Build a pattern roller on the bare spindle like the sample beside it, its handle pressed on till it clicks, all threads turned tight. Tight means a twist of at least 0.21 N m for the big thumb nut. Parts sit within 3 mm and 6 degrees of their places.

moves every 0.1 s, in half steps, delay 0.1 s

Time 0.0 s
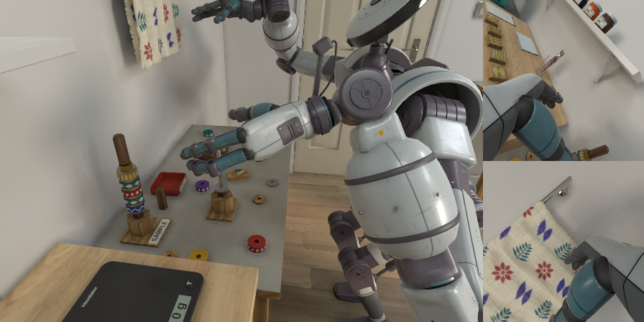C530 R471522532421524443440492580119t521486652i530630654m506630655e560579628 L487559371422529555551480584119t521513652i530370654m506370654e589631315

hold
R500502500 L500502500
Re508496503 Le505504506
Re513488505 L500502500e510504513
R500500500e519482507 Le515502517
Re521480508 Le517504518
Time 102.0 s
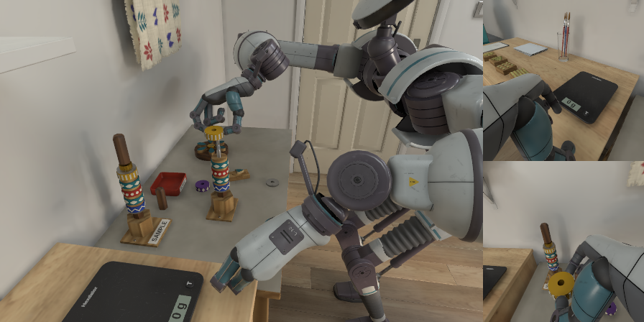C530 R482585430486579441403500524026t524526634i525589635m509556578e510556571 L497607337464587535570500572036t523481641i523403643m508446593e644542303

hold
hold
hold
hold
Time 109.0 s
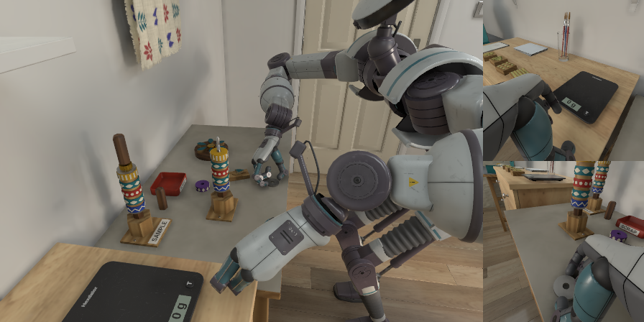C530 R526653467525589463417500444025t524526633i525589635m509554593e548587616 L497607337464587535569500572036t523481641i523403643m508446593e644542303

Rt500502500i500501500
Rt501505500
Rt500502499i500498499
R500498500t501503499i501494499m500500497
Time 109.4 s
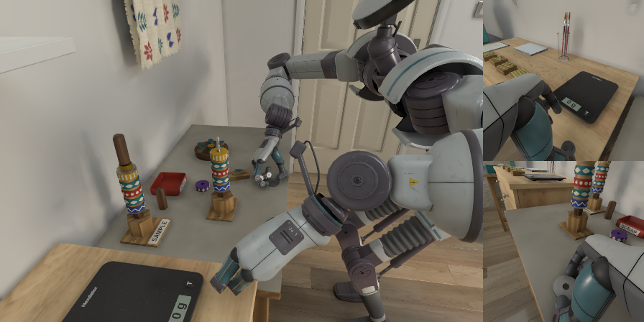C530 R526653467525589463417500444023t524528633i525589635m509554593e548587616 L497607337464587535569500572036t523481641i523403643m508446593e644542303

R499490498m500499496
R499478498t501504499i501495499
R496466497t500505498i501494498m500500496
R494456496t500504499i501495499m500500496
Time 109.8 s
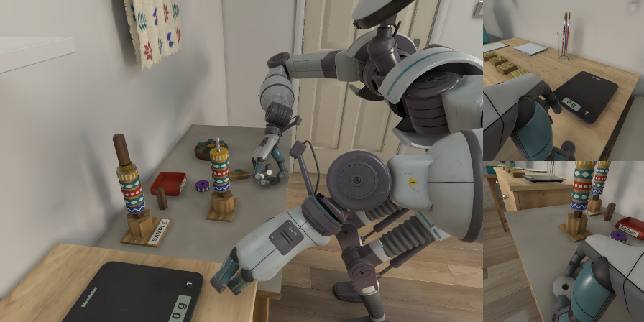C530 R526649467525589463417500444022t525528633i525587635m509553588e548585616 L497607337464587535569500572036t523481641i523403643m508446593e644542303

R483444488m500500496e480464490
R472432478500502500500m500500496e467456482
R461420470500504500500t500505499i501494498m500500496e459448473
R455412466500504500500t500506498i501493497m500500496e457444470
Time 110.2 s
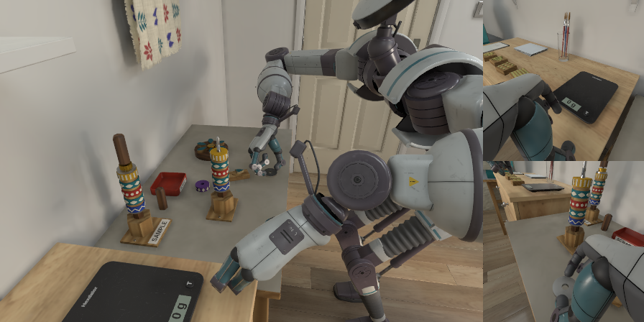C530 R521637463525589463417500445022t525528634i526587636m509554583e542577613 L497607337465587535569500572036t523481641i523403643m508446593e644542303

R454404464500504500500m500501497e458440467
R455406466500504500500t500507497i501492497e461442463
R455404466500504500500m500502498e464442466
R454406464500504500500e464442462
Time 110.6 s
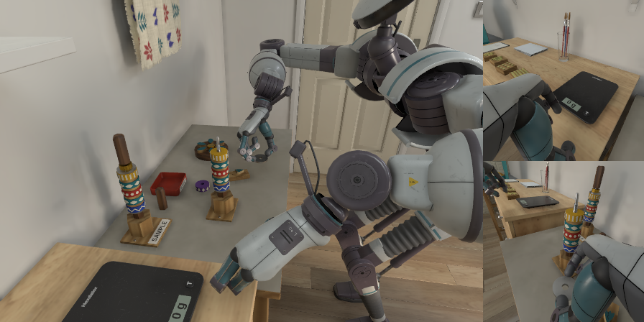C530 R512618456524590463415501447023t525528634i526587636m509555580e534565607 L497607337464587535569500572036t523481641i523403643m508446593e644542303

R454406464500506500500e467444463
R454408464e470440461
R454408464499504503500 Le502504499
R451408461499504503500
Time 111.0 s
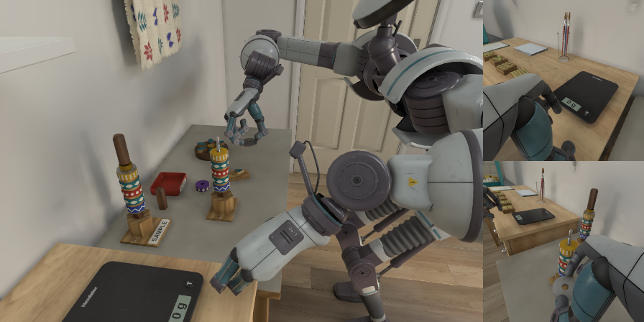C530 R502599449523590462414500450023t525528634i526587636m509556579e528553599 L497607337464587535569500572036t523481641i523403643m508446593e644542303

R447422454500502500500
R439430445500498500500e462462443
R434460440500496500500e463474436
R435484442498496501500e463490440
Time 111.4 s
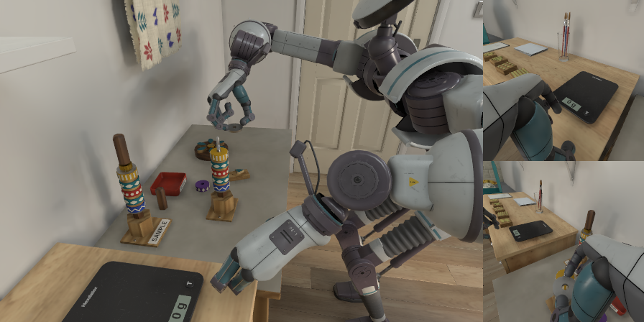C530 R491586439523590462414501449023t525528634i526587636m509556579e521546587 L497607337464587535569500572036t523481641i523403643m508446593e644543303

R449506458498496501500
R466508474
R484508490
R496502495
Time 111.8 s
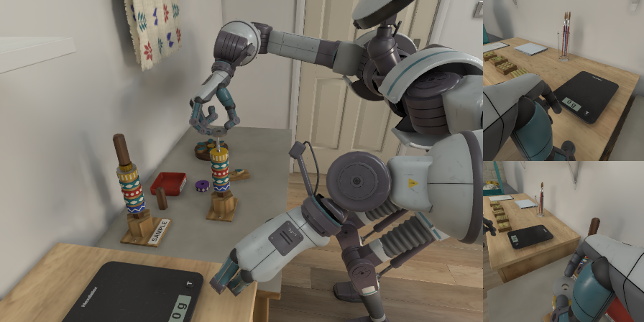C530 R483587432524590462415500447023t525528634i526587636m509556579e516547580 L497607337465587535569500572036t523481641i523403643m508446593e644543303

hold
hold
hold
R499502503497500499500
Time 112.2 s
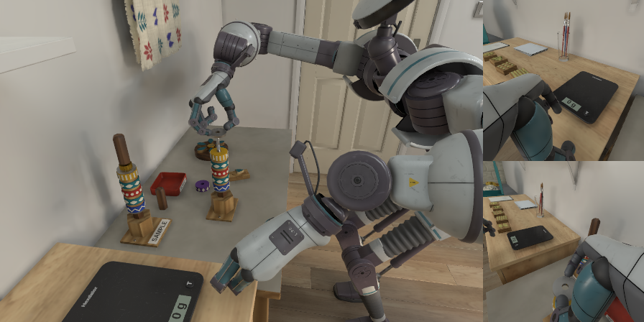C530 R483587432523590462415500448023t525528634i526587636m509556579e516547580 L497607337464587535569500572036t523481641i523403643m508446593e644543303

R499504503495500498500
R499508503495500498500
R499510503495500498500
R498516501495500498500
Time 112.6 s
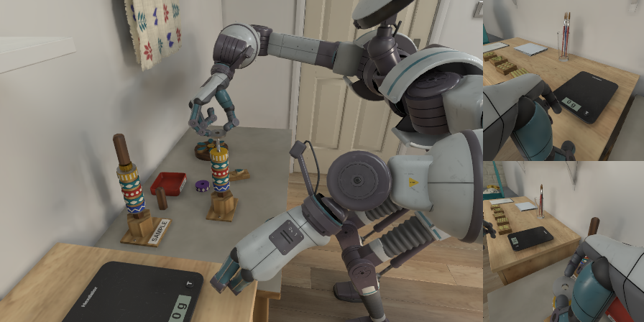C530 R483588432524588459415499448023t525528634i526587636m509556579e517550582 L497607337464587535569500572036t523481641i523403643m508446593e644543303

R500522500495500498500
R500532500
R501536502
R500538500e500518504
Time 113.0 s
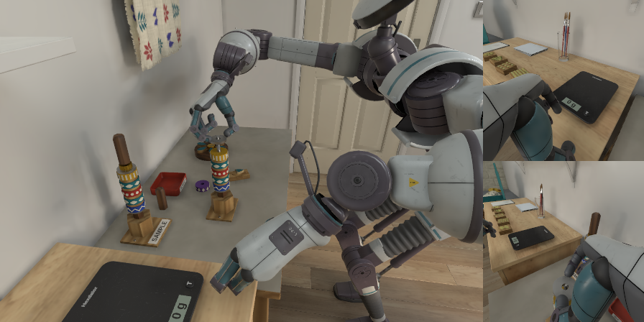C530 R483594432525587457415499447023t525528634i526587636m509556579e517555583 L497607337464587535569500572036t523481641i523403643m508446593e644543303

R500538500e500512500
R500534500
R500524500
R501516502
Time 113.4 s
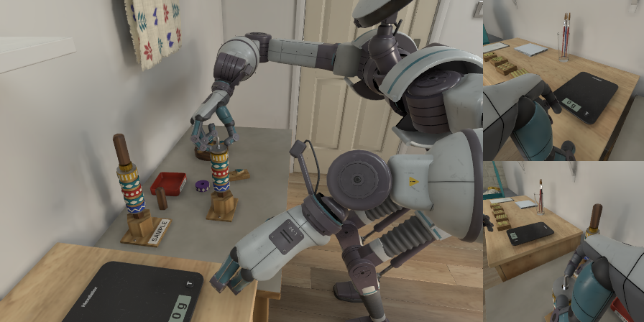C530 R483601432525587457415499448023t525528634i526587636m509556579e517558583 L497607337464587535569500572036t523481641i523403643m508446593e644542303

hold
hold
hold
Rt500503499i500496499
R500502500t500500501i500499500
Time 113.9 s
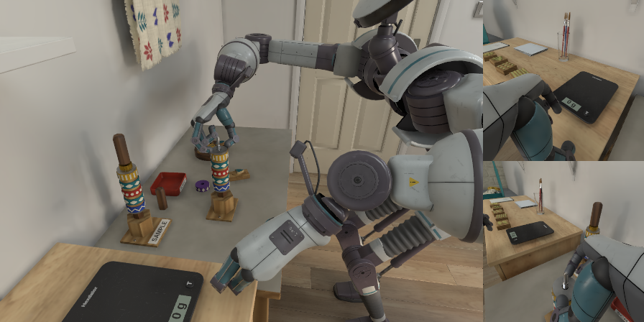C530 R483601432525587457415498448023t525528634i526587636m509556579e517558583 L497607337464587535569500572036t523481641i523403643m508446593e644542303

Rt500499500i500501500
R500500500
R499488503t500498499i500502500
R497470508t500498500i500502500
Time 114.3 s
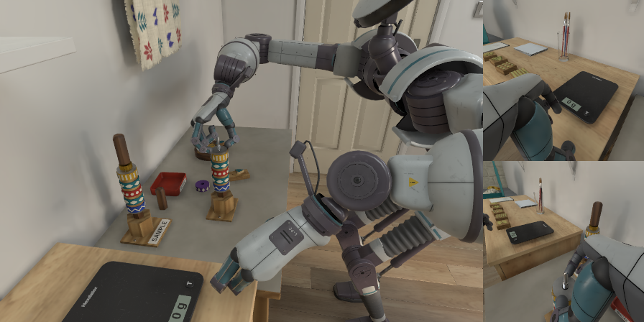C530 R483600432525587457415499448025t525527634i526588636m509556579e517558584 L497607337464587535569500572036t523481641i523403643m508446593e644542303

R490450525500498500500t500499500m500499503
R481444544t499501500i499501500m500499508
R470472572500496500500m500498509e532490549
R465514590502496499500m500499509
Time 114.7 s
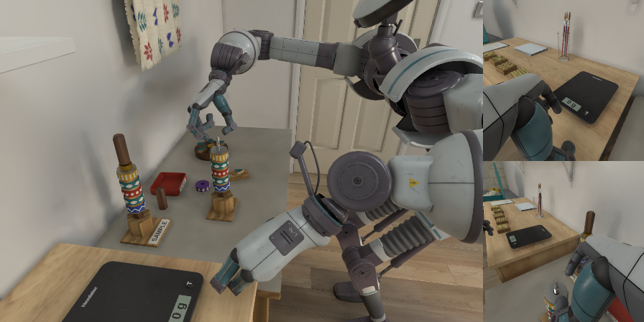C530 R479591440525587458416498446025t524526633i525590636m509554586e521554589 L497607337464587535569500572036t523481641i523403643m508446593e644542303

R468550597502500499500m500500506
R475560592502508499500m500501504
R486572588502516499500e549532561
R494576585502522499500e552526559
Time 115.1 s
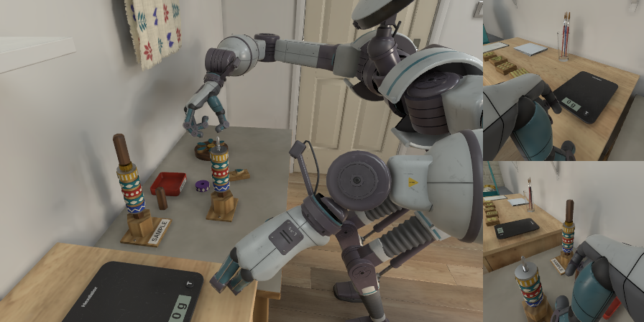C530 R474603459524587457413500450025t524527633i525590636m509554592e530561602 L497607337464587535569500572036t523481641i523403643m508446593e645543303

R499580582502528499500m500500501e558528561
R501578581503530501500e558534557
R505584582503530501500e559540554
R503584581502530499500e555540547
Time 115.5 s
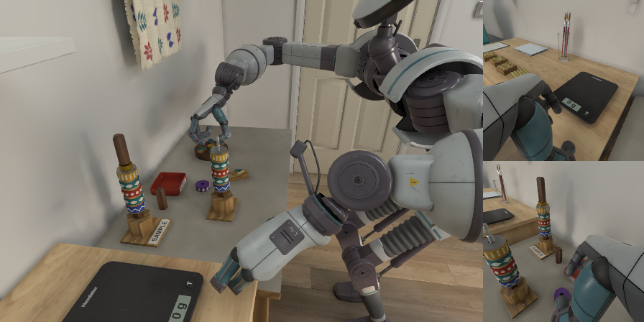C530 R474619475515588454405500468025t524527633i525590636m509554593e541568614 L497607337464587535569500572036t523481641i523403643m508446593e644543303

R502582579502530499500e556538544
R505586575502530499500e552540535
R503586563503524501500e545540530
R503584547501518502500e532540516
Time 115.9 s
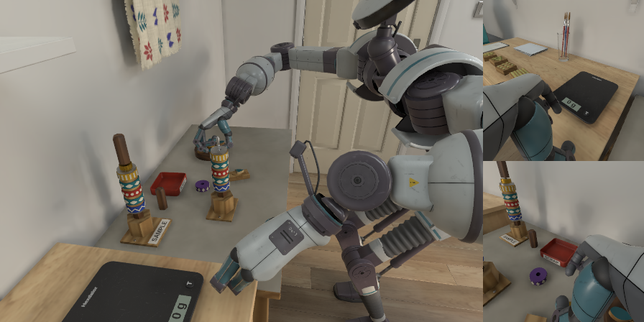C530 R474635490506588453401500487025t524527633i525590636m509554593e552576621 L497607337464587535569500572036t523481641i523403643m508446593e645543303

R501568526500510500500
R501548511
R499524503
R500510500
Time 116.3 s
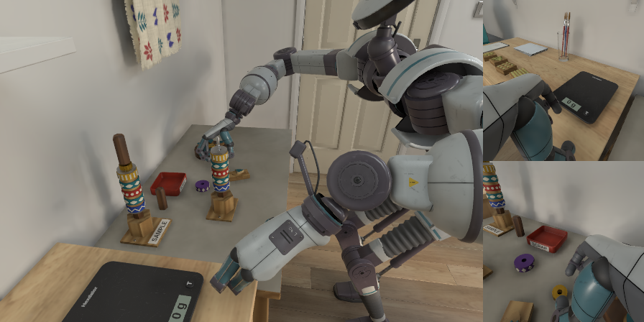C530 R474646494505588452400501492025t524527633i525590636m509554593e555581622 L497607337464587535569500572036t523481641i523403643m508446593e645543303

hold
hold
R500506491
R499516485
R501526484
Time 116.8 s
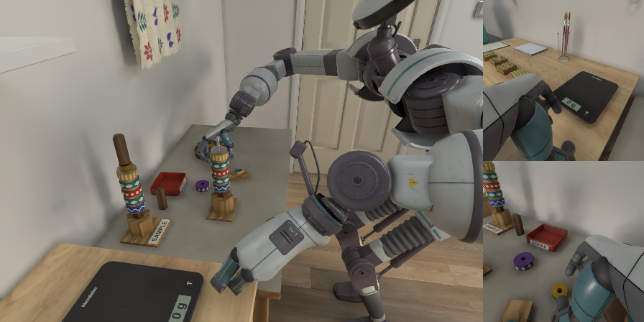C530 R474647493504588452400500492025t524527633i525590636m509554593e554582621 L497607337464587535569500572036t523481641i523403643m508446593e645543303

R501530488
R500528491
R500522496
R500514500
